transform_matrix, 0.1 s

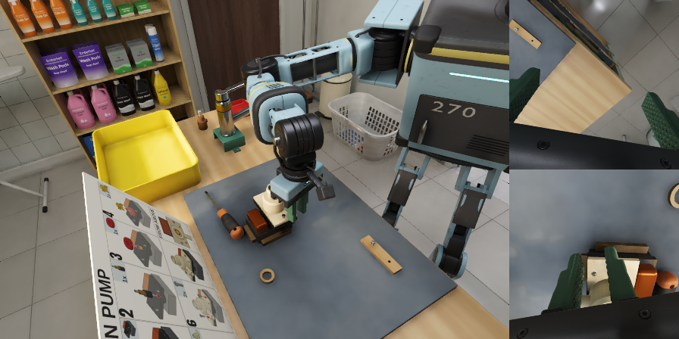R 510 -280 102, 0 0 -100, 97 -24 0, 24. L 418 111 359, 0 0 -100, 0 100 0, 110. Base. Camera 909 -84 620, -60 -45 -66, -54 84 -8
right matrix: 0.242 0.970 0.000 0.510 0.970 -0.242 -0.004 -0.280 -0.004 0.001 -1.000 0.102; gripper: 0.024
left matrix: -1.000 -0.002 0.001 0.418 -0.002 1.000 0.000 0.111 -0.001 0.000 -1.000 0.359; gripper: 0.110
base: 0.000 0.000 0.000

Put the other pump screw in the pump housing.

right matrix: -0.095 0.995 0.001 0.490 0.995 0.095 -0.003 -0.224 -0.004 0.001 -1.000 0.086
left matrix: -1.000 -0.002 0.000 0.418 -0.002 1.000 -0.001 0.111 0.000 -0.001 -1.000 0.359
